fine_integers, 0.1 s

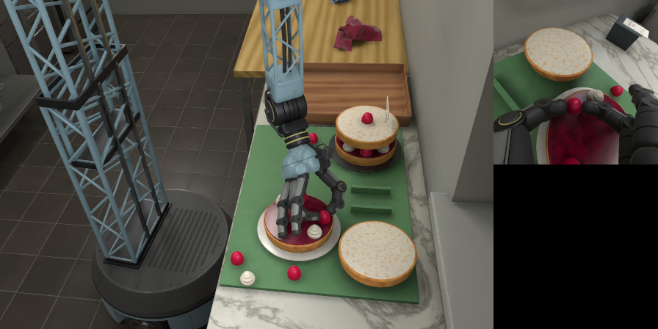R 687 -338 68, 43 -59 -68, -67 -72 20, 23, tips 0 -26 158, 30 101 173, 0 19 161, -30 101 173. Camera 791 -1129 955, -25 70 -67, 96 26 -8
68736,-33785,6822,23890,-8247,8985,2255,0,-2650,15822,3034,10079,17341,0,1935,16052,-3034,10118,17288

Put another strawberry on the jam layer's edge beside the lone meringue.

68667,-33729,6805,23896,-8245,8980,2511,0,-2811,15826,3034,10045,17359,0,2035,16052,-3034,10160,17287
